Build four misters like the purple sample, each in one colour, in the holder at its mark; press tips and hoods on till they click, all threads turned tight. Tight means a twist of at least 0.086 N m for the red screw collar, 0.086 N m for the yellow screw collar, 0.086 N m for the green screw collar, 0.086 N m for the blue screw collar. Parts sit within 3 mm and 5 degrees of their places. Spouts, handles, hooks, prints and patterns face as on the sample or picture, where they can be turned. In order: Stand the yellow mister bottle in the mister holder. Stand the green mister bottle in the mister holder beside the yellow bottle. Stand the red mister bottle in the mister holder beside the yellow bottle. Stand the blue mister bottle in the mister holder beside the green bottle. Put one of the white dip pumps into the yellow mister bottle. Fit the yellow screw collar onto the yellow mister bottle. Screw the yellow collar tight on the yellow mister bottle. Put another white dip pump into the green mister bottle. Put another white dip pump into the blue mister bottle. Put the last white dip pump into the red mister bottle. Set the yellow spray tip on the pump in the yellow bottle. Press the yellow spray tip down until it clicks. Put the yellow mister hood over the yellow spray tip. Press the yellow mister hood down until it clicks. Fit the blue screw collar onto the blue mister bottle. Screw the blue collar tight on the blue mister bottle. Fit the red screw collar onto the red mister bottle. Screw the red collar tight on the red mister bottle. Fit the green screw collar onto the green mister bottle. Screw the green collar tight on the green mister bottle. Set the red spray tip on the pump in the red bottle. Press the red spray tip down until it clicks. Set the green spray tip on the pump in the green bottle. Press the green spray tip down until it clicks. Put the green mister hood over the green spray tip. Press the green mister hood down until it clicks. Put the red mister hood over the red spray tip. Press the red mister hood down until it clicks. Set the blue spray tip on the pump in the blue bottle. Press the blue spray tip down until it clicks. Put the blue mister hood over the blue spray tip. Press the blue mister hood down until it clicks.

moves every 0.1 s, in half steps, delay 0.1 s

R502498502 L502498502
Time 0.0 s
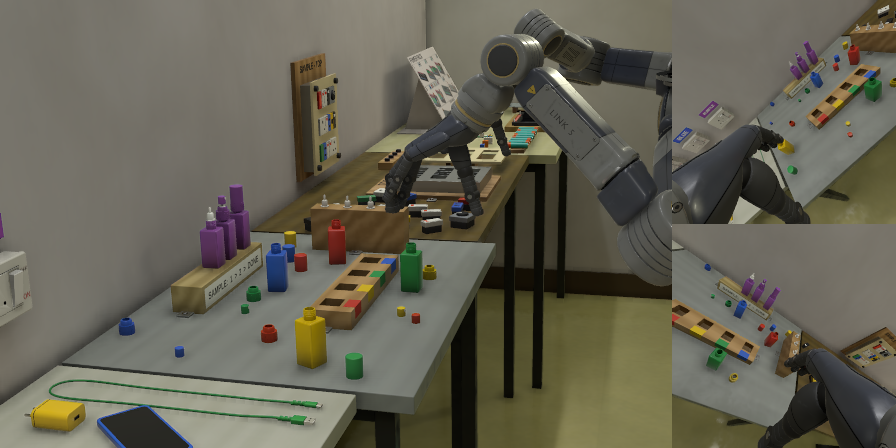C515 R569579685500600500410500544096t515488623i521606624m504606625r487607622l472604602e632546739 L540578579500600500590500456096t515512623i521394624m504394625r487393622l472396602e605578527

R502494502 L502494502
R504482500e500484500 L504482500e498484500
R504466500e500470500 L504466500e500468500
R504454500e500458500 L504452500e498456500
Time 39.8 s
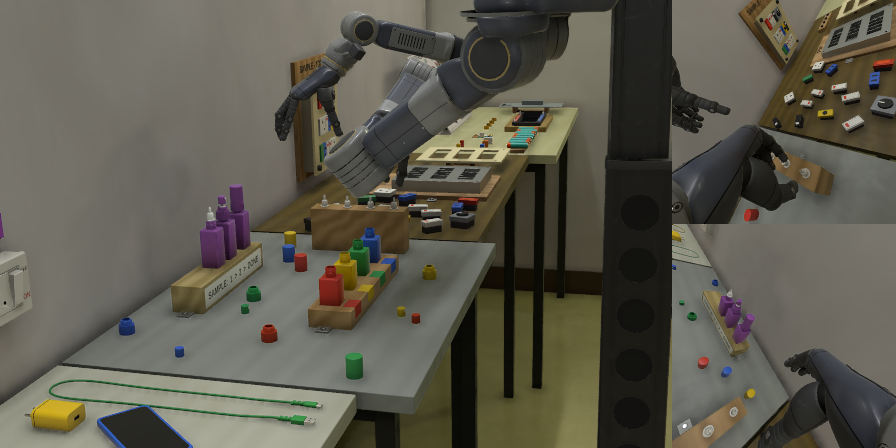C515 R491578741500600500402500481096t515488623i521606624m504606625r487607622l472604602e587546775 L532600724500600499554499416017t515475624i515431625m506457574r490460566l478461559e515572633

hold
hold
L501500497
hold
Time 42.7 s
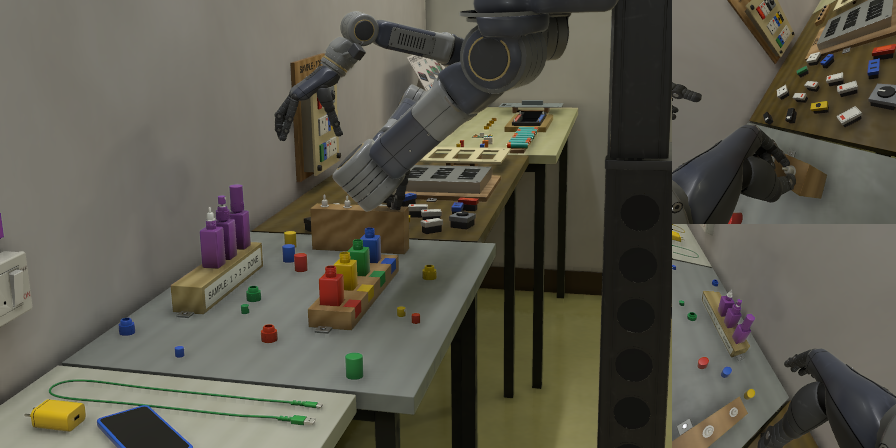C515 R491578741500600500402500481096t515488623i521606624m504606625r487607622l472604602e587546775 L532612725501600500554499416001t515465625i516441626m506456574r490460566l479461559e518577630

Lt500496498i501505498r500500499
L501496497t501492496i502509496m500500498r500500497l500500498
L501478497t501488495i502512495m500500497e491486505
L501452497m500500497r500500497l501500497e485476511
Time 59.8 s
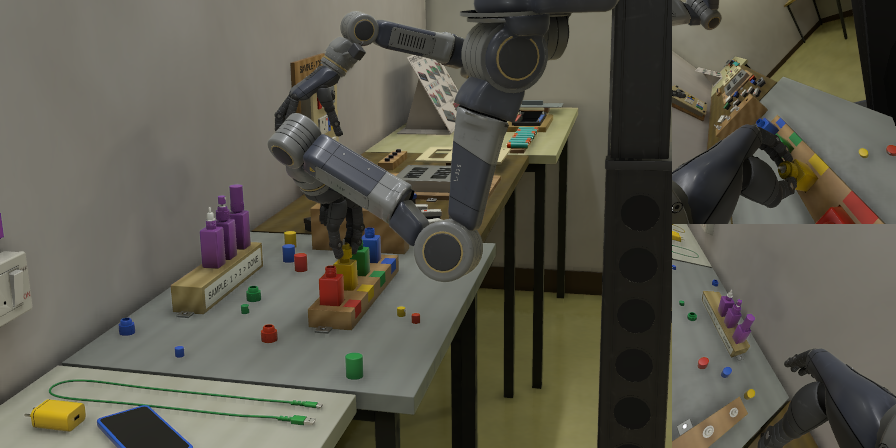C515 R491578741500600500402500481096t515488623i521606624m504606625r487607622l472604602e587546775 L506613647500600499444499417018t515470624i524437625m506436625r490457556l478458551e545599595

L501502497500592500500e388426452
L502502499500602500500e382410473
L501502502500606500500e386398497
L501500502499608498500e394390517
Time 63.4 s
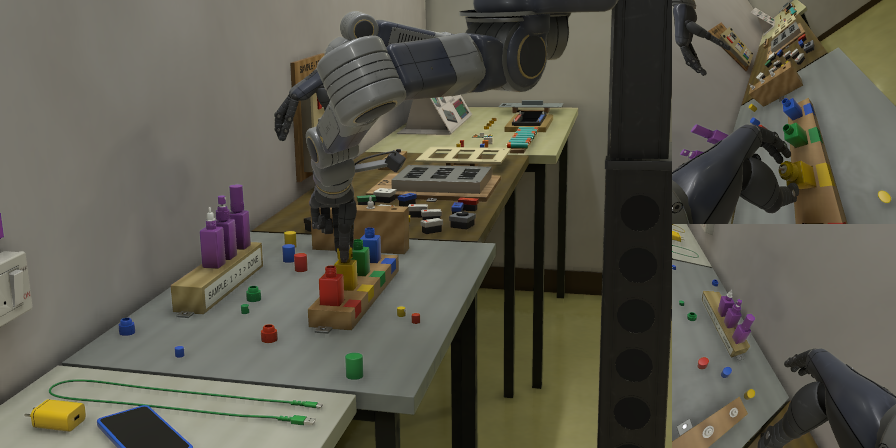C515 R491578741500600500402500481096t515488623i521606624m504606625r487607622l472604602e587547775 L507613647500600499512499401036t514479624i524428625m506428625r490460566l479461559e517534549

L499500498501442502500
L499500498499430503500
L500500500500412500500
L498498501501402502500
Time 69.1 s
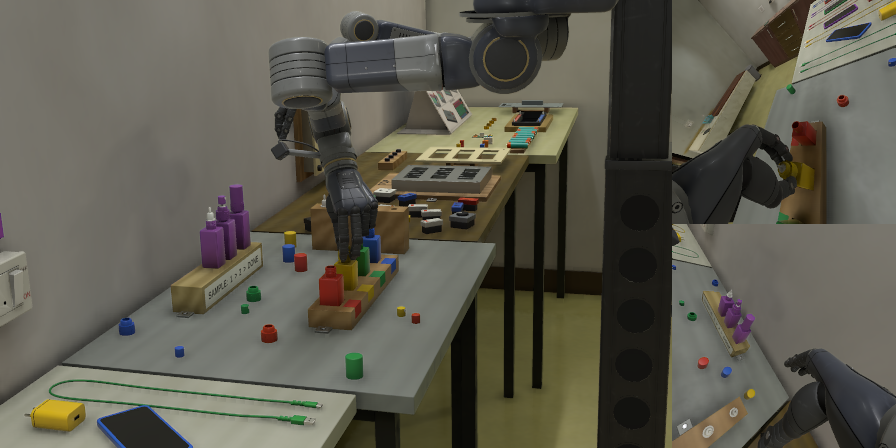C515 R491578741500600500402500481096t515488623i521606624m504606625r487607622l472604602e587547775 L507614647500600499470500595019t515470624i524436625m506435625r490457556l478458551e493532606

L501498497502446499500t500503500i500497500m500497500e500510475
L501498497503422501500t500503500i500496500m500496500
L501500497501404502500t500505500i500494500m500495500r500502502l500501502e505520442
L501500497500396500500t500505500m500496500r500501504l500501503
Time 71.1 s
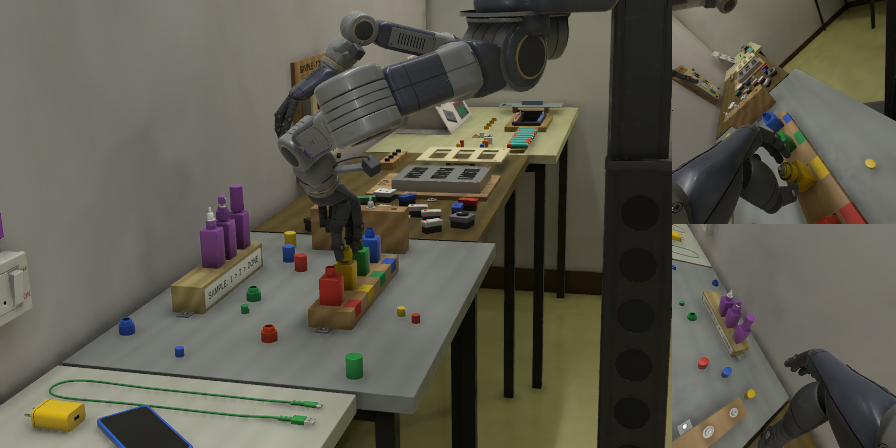C515 R491578741500600500402500481096t515488623i521606624m504606625r487607622l472604602e587547775 L507613647500600500462500407034t515478624i523428625m506428625r490460566l478461560e513538553

L499500498t500493500i500508500m500507500
Li500500499m500501499l500500499
Lt501493498i500500499m500502498r500500498l501499498
L502500499501504502500t501489497i499503499m499504498r500500497l501499497e495494504
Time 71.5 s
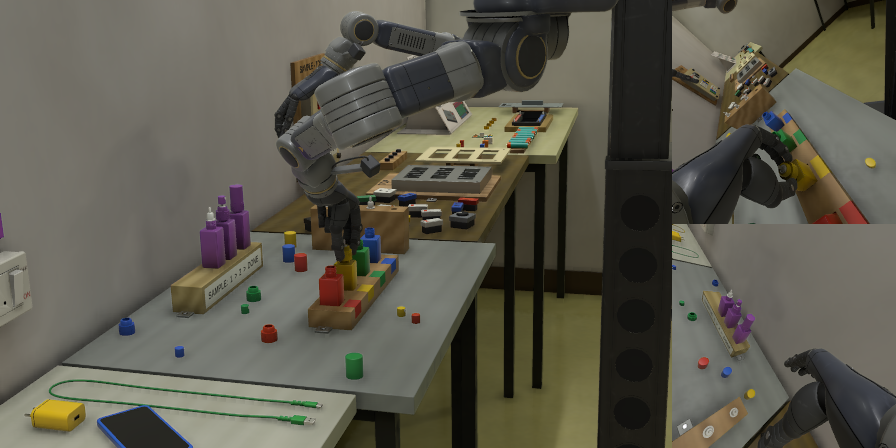C515 R491578741500600500402500481096t515488623i521606624m504606625r487607622l472604602e587547775 L506614646500600500462500407022t515472624i523435625m507435625r490460566l478461559e513538553

L502500499501526502500m499505498r500500497
L502500499500552500500t501490498i499506499m500507498r500500497l501500498
L502500499499576498500r500500497l500500498e459516557
L500500500498594501500t500490497r500500497l500500498
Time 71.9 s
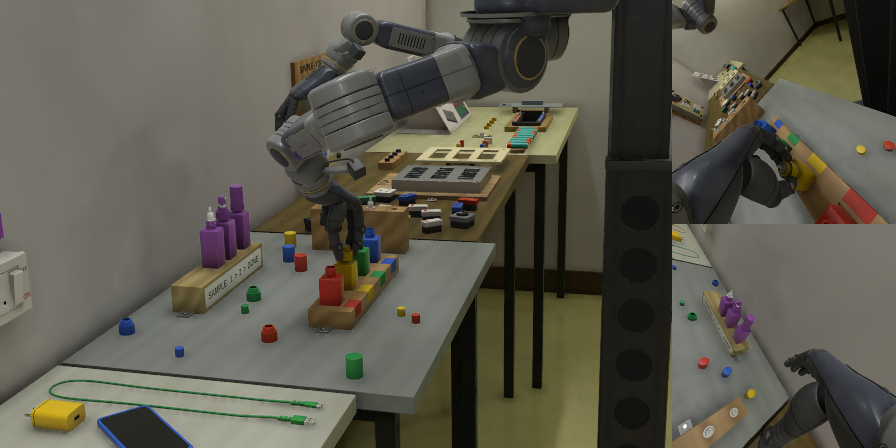C515 R491577741500600500402500481096t515488623i521606624m504606625r487607622l472604602e587547775 L506614646499600500438500421019t516470624i523435625m506436625r490460562l479460556e511540556

L500500500498600501500r500500497l500500498e447504590
L504500499500602500500e452496593
L504500499500602500500t499490497r500499498l500499498
L502500499498602501500e466488597
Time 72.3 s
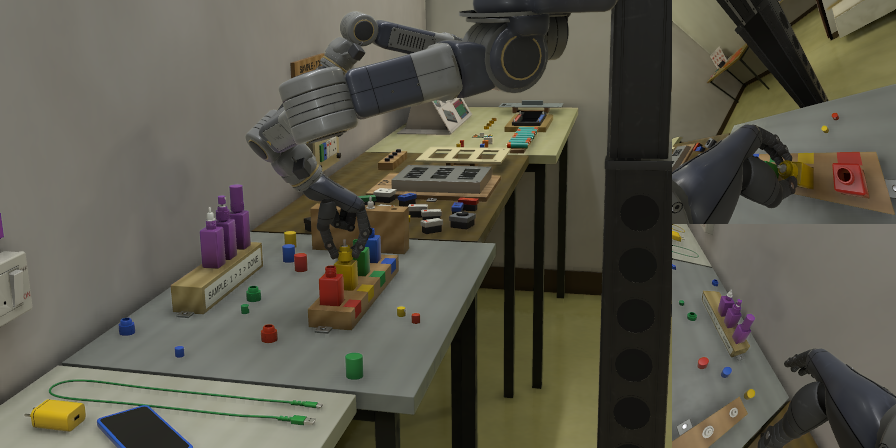C515 R491578741500600500402500481096t515488623i521606624m504606625r487607622l472604602e587547775 L506614646499600500401499486019t516470624i523435625m506436625r490460559l479460554e500540574

L502500499498602501500
L501500497500602500500t498489497r500499498l500499498e481480586
L501500497500600500500
L501500497498598501500e493480569
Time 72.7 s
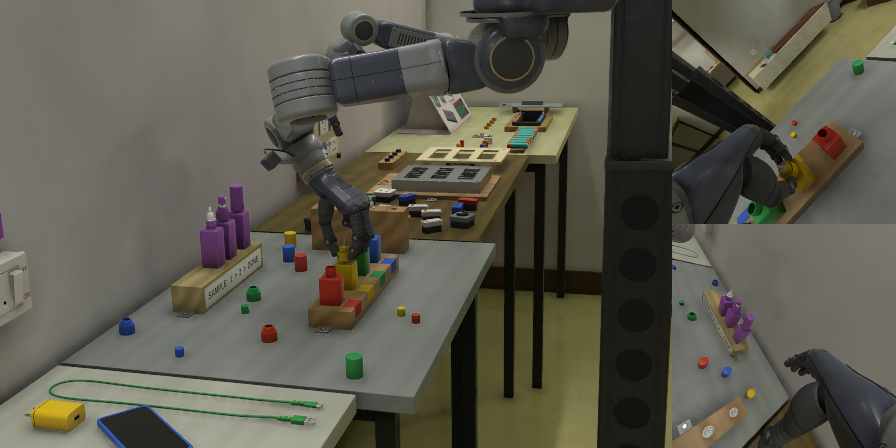C515 R491578741500600500402500481096t515488623i521606624m504606625r487607622l472604602e587547775 L506614646500600500419500559019t515470624i523435625m506436625r490459557l478459551e494537593

L502500499498580501500r499498499
L501500497500556500500
L501500497500530500500
hold
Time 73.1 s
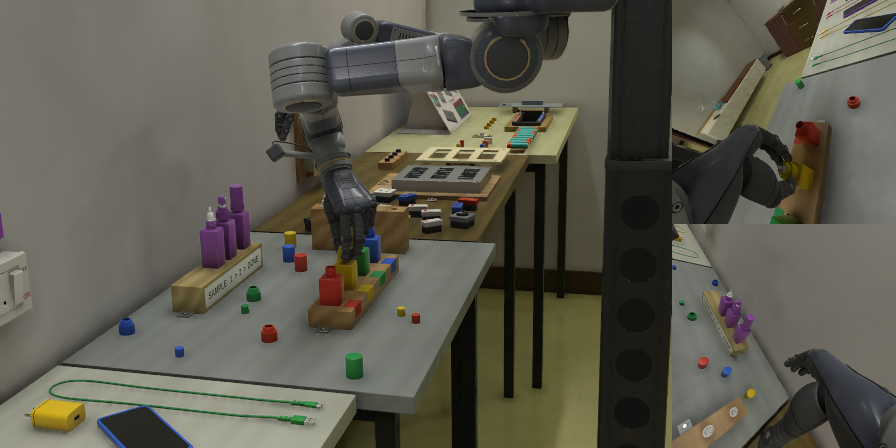C515 R491578741500600500402500481096t515488623i521606624m504606625r487607622l472604602e587547775 L506614647499600500462500592019t515470624i523436625m506436625r490457556l478458551e493534605

hold
hold
Lt500495499i500503499m500503499
L503498497500496500500t501500500i500501500m500501500
L501498497502474499500t500501500i500498500m500498500e500502487
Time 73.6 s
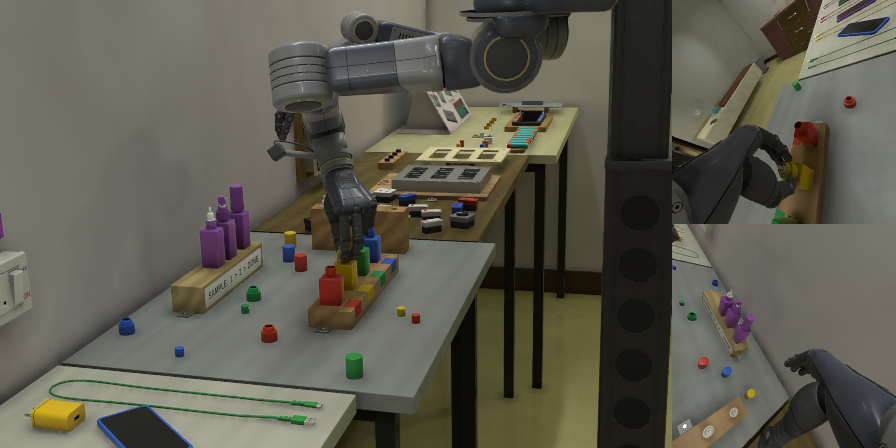C515 R491578741500600500402500481096t515488623i521606624m504606625r487607622l472604602e587547775 L506614647499600499462500593019t515470624i523436625m506436625r490457556l478458551e493534605

L501498497502448499500t500502500i500497500m500497500
L501500497500424500500t499503500i500496500m500496500e502516461
L501500497500406500500t500505500i500495500m500494500r500501502l500501501
L501498497500400500500t500505500i500496500r501503503l501502505e510516427
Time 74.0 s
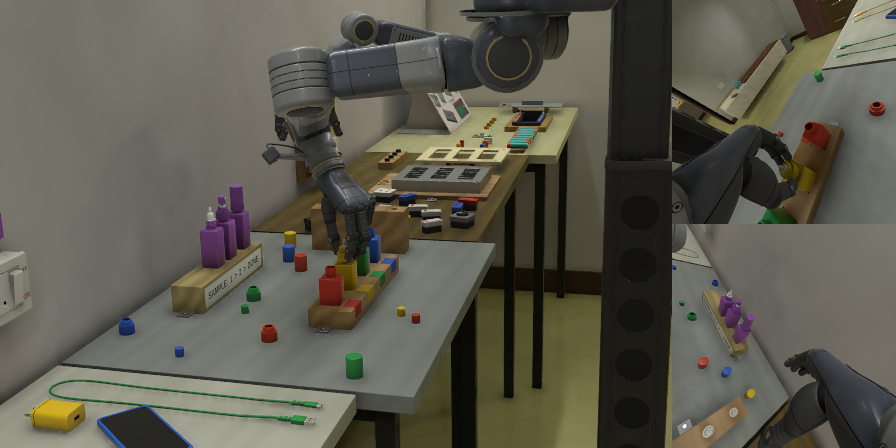C515 R491578741500600500402500481096t515488623i521606624m504606625r487607622l472604602e587547775 L506614647499600500432500573025t515473624i523432625m506433625r490457556l478458551e494535599

L501498497503398501500i500497500r500502506l500501504
L501500497503398501500t500502500r500501504l501502504e524516410
L501500497502400499500l501501504
L502498499500400500500r500500502l501500504e537508411
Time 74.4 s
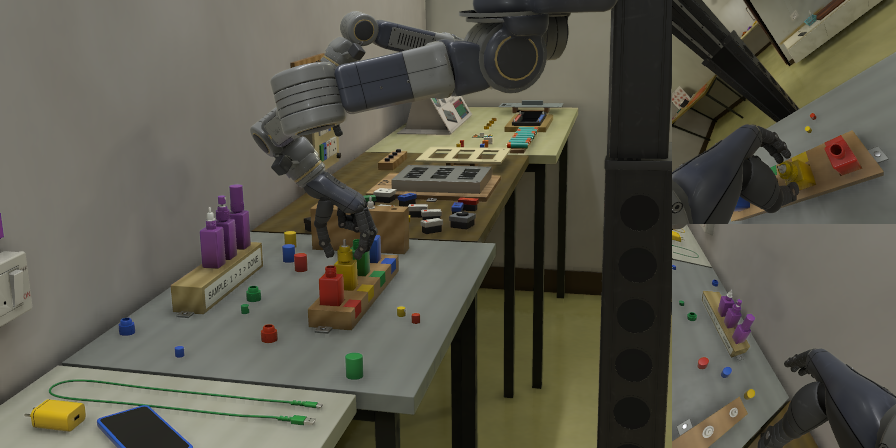C515 R491578741500600500402500481096t515488623i521606624m504606625r487607622l472604602e587547775 L506614646499600500400499504035t515478624i523428625m507428625r490460561l478460555e497539582

L502498499500398500500r500500502
L503500497500398500500r500500502e550502415
L503500497502402499500r500500502l500500501e551490423
L502498499503420501500r500500502
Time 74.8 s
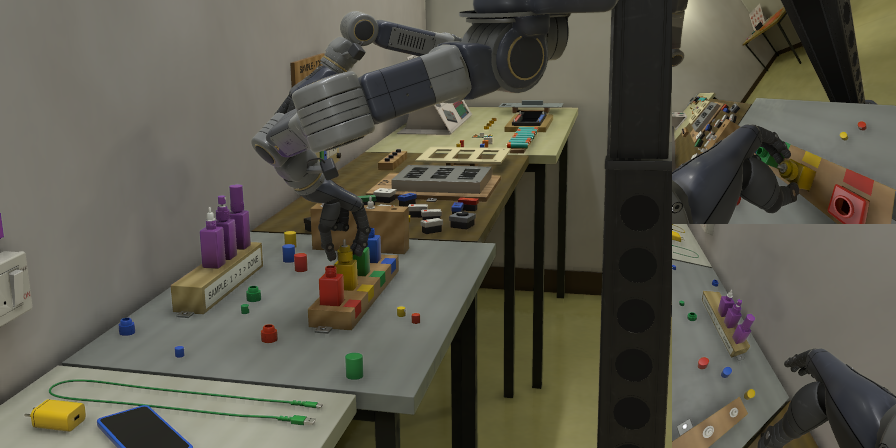C515 R491578741500600500402500481096t515488623i521606624m504606625r487607622l472604602e587547775 L506614646500600499426499433035t515478624i523428625m507428625r490460564l479461559e507541562

L503498501503444501500r500500502
L501498502500470500500
hold
hold
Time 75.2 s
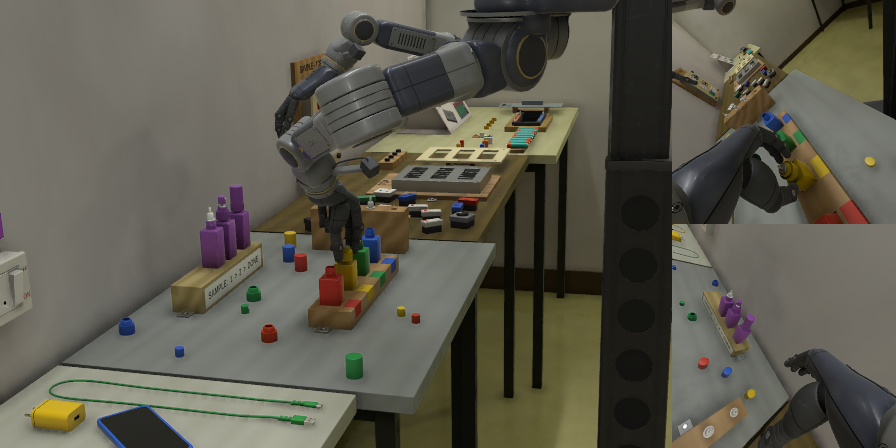C515 R491578741500600500402500481096t515488623i521606624m504606625r487607622l472604602e587547775 L506614646500600500462500408035t515478624i523428625m507428625r490460566l479461560e513538553

hold
hold
L503500497t500496500i500504500m500505500
L503502497t500488500i500511500m500512500
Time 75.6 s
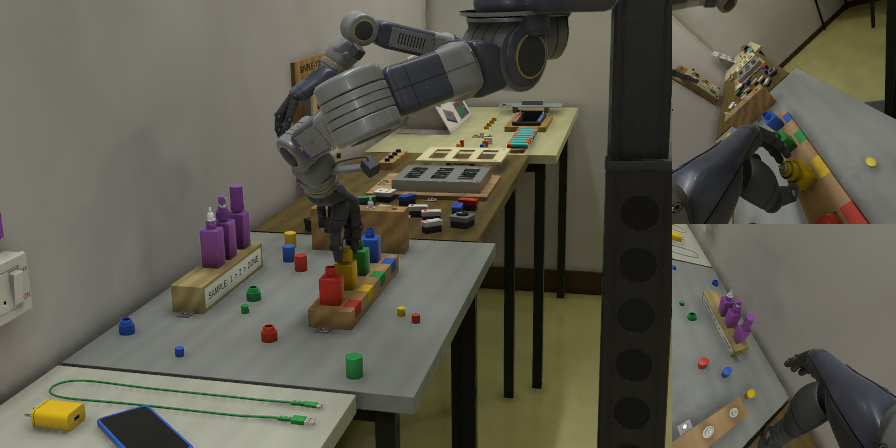C515 R491578741500600500402500481096t515488623i521606624m504606625r487607622l472604602e587547775 L506614646500600500462500407035t515478624i523428625m507428625r490460566l479461560e513538553

Lt500494500i500506500m500505500
Lt501493498i500503499m500503498r500500499l500500499
Lt502485495i499506498m499507496r500500497l500500497
L502500499500504500500t503476491i498511496m499512494l501500497
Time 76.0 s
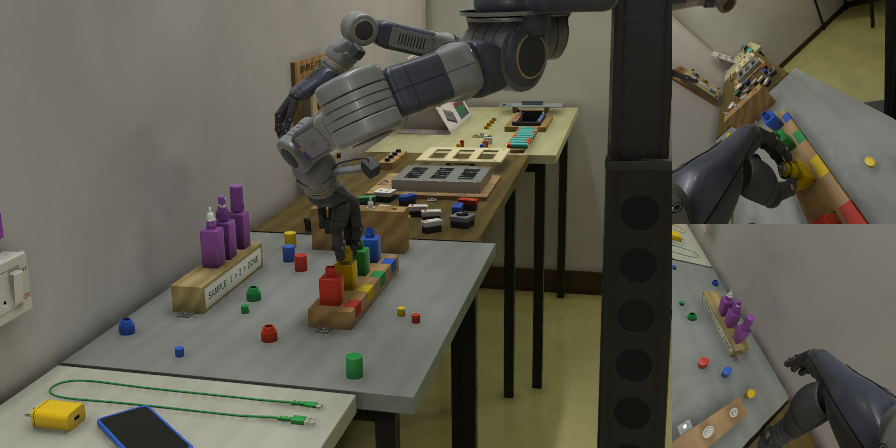C515 R491578741500600500402500481096t515488623i521606624m504606625r487607622l472604602e587547775 L506614646500600500462499408020t515470624i524435625m507435625r490460565l478461559e513538553

L502498499500526500500m499512495r500500497
L502498499500552500500t502478492i499512496r500500497l501499498e473512534
L502500499500576500500l501500498
L500500500500592500500t500485496i499508498m500508498r500500497l500500498e449510577
